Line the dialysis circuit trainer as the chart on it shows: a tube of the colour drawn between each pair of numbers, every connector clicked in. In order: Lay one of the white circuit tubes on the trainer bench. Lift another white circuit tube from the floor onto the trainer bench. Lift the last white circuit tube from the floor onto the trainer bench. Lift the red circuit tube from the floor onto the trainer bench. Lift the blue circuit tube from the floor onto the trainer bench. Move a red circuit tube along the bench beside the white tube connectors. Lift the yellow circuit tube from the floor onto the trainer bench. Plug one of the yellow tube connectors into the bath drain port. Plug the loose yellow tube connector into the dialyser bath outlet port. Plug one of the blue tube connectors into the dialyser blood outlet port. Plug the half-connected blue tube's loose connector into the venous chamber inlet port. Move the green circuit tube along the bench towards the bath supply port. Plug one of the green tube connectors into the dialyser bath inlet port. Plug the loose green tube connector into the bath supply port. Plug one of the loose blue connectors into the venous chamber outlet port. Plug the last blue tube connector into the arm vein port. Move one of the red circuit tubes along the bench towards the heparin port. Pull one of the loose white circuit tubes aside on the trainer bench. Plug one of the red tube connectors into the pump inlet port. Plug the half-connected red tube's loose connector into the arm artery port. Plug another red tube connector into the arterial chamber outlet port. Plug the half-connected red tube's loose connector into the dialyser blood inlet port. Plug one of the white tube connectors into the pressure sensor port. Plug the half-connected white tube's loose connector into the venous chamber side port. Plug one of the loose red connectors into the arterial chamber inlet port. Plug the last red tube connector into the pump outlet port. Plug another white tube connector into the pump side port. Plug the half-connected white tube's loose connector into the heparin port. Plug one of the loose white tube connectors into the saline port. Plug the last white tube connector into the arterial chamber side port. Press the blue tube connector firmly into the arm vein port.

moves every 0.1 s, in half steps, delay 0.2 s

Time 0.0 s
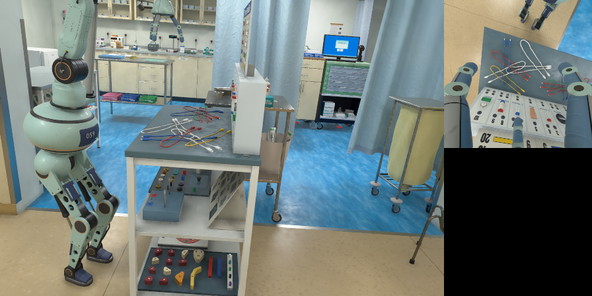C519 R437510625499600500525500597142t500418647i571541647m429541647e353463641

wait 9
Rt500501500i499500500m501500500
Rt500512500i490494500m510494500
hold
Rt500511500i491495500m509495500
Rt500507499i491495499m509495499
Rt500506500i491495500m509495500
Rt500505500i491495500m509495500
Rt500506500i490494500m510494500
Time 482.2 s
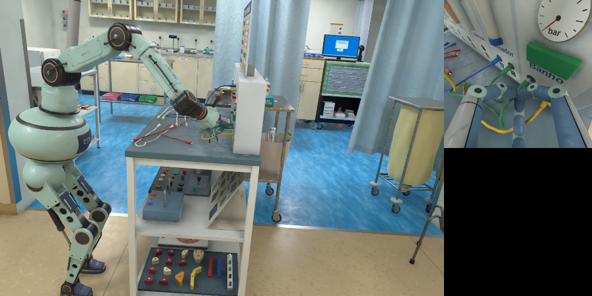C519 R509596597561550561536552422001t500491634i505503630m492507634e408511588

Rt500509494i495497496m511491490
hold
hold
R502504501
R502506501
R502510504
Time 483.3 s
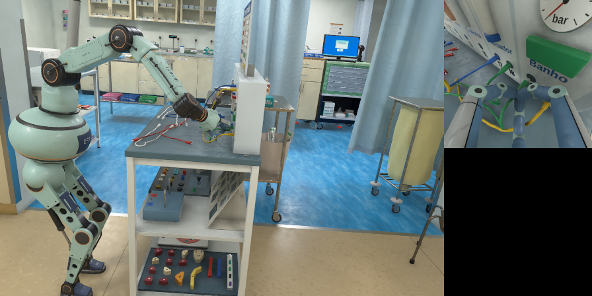C519 R509599598562550560535551422001t500491634i505503630m492507635e409512588

R513506502499502502500
R512502501
R510500500
R510500500t500510493i493496495m513490489
Rt500511492i492495494m514489487
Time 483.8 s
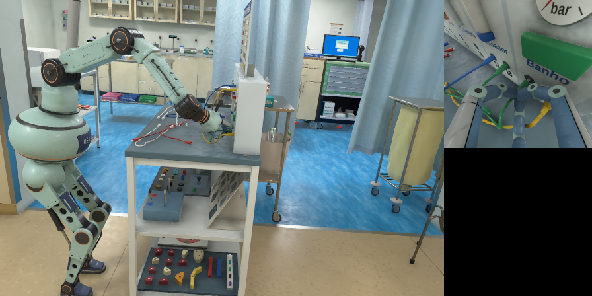C519 R512600598562551559533552421001t500491634i505503630m492507635e410514589

Rt500512492
hold
hold
R510502500500502493500
R513504502499506487500
R514504500500506490500
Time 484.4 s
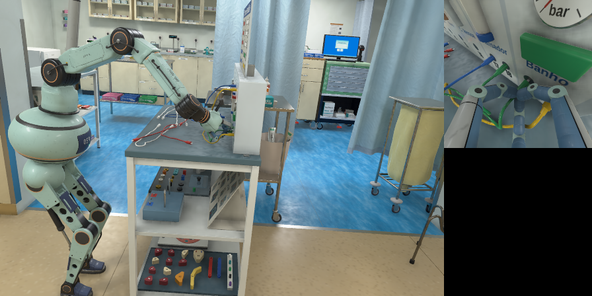C519 R512600598563551559533552421001t500491634i505503630m492507635e410515589

R518502498499504494500
R520502499500504497500
R517502500
R516502499501502498500
hold
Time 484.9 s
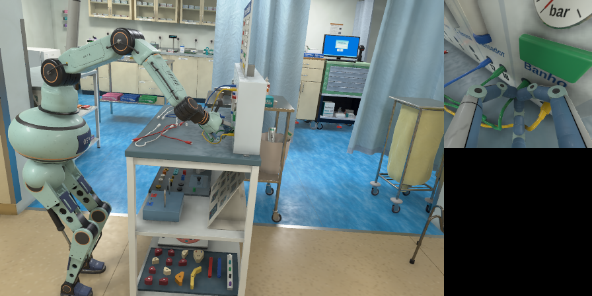C519 R513600598568547556533550420001t500491634i505503630m492507635e410515590

R510502500
R504502501
R500502500
R497502500
hold
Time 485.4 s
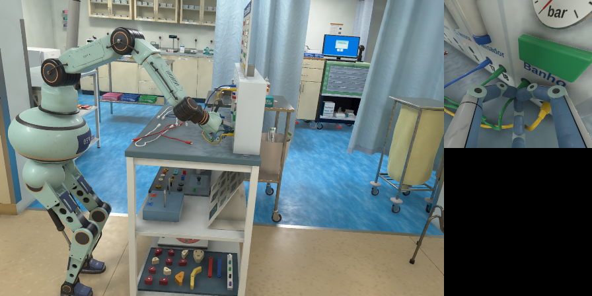C519 R513600598569546556532550420001t500491634i505503630m492507635e410514590

hold
R500502500i492495493
Rt500507493i496497496m510492490
Rt500498497i504502500m500497495
R501502498t500491500i510506503m493501498
Rt500490500i511506503m491502498
R500500500t500491501m491503500
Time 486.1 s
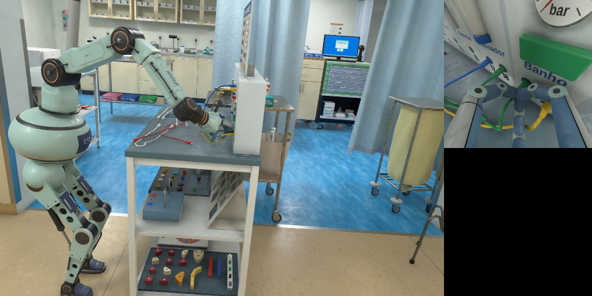C519 R513601598569546556532550420003t500490632i506503629m492507633e410514590

Rt500497499m492503500
hold
Rm496502501
R500500500t500501500i503502502
Ri504502502m499501501
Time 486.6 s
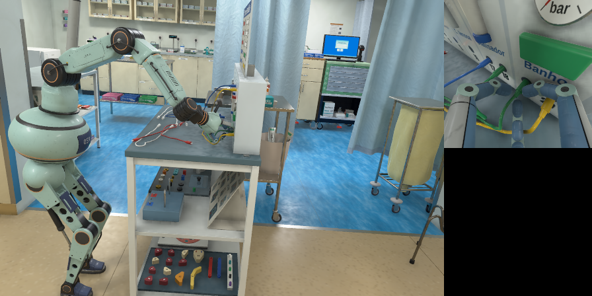C519 R513601598569546556532550420021t500481632i514508631m482509632e410514590

R497500500m500501501
R494500498i504502502m501501501
R488498496
R485496494i500500501m501500501
R480492491i498499499m501500500
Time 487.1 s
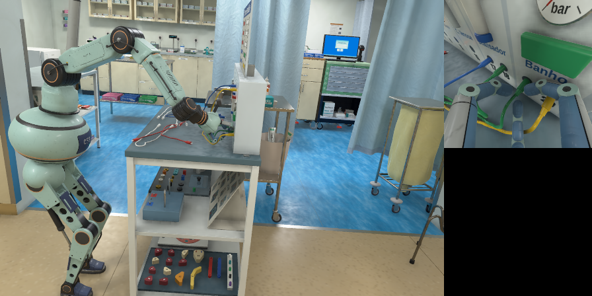C519 R512600598569546556532550420024t500482633i518510634m482510633e410513589

R475488487
R467476484m501500500
R457464484502502501500m501499500
R446444486504516508500
R441428493507530515500
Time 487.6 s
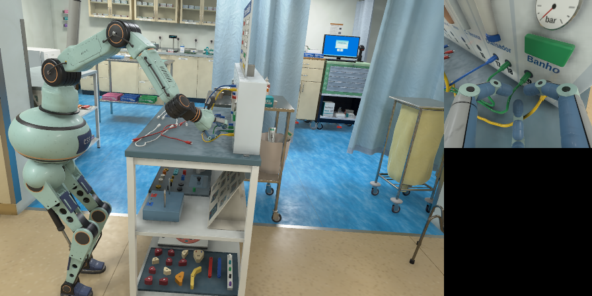C519 R504595594569546556532550419022t500482633i516509633m484510633e405505588

R443420504510540517500
R452422512512544518500
R461424521514546518500
R465424529515548513500
R468428538515546510500
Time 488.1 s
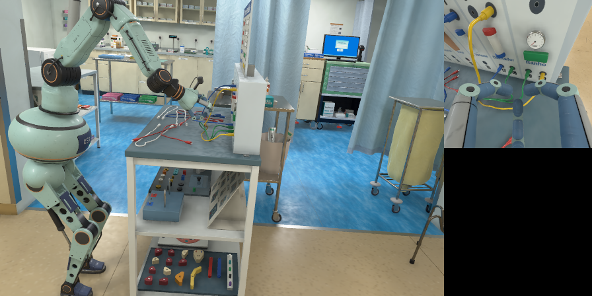C519 R491577594578552536498559419021t500482633i516509633m484509633e390484597

R470434545513542509500
R475448549511532505500
R482466549508522503500
R487484542503512502500
R491498530
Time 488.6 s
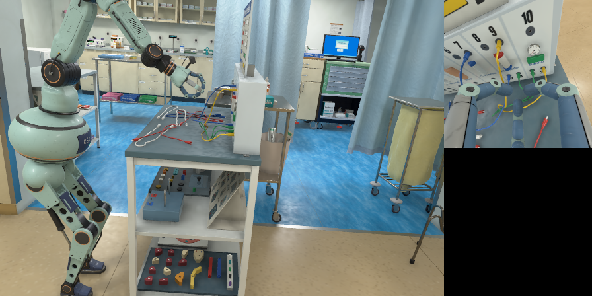C519 R483559606583555511465567435021t500482633i516509633m484509633e368467613

R496502517
R499502504502500501500
R500500500
hold
hold
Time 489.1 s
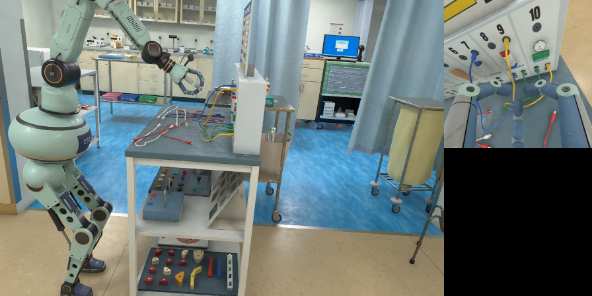C519 R481559610583556510463567436021t500482633i516509633m484509633e366466615

B500503500
B500507500
B500513500
B500518500
B500522500
B500525500
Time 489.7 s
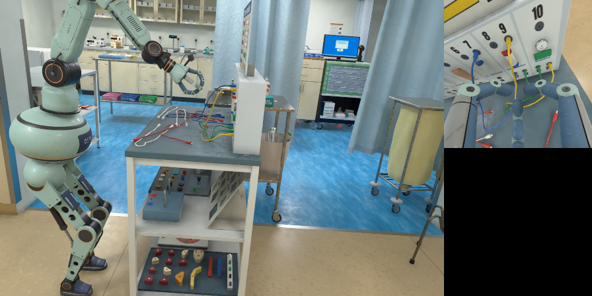C519 R481559614583556510463567436021t500482633i516509633m484509633e366466620

B500529501
B500532501
B500535500
B500537500
B500537501
